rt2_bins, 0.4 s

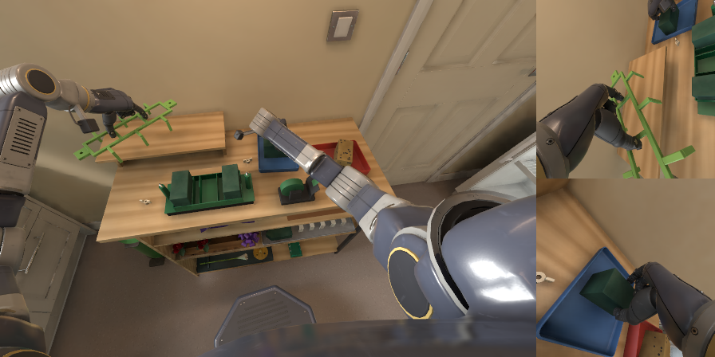R 660 -220 70, -8 -33 -94, 97 -23 0, 31, tips 15 15 124, 15 77 125, 6 44 69, -10 40 61, -21 40 56. L 677 241 259, 26 18 -95, -55 84 0, 60, tips 15 3 125, 15 -98 125, 7 -45 63, -10 -43 56, -22 -42 51. Base. Head -16 56. Camera 104 -19 694, 53 -15 -83, -27 -96 0

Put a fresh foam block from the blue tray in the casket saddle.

0 128 128 151 128 128 128 214 128 128 128 128 128 128 128 128 125 128 129 125 128 128 126 128 128 128 128 128 128 136 128 128 128 128 128 128 128 128 128 128 128 128 128 128 128 128 128 128 128 128
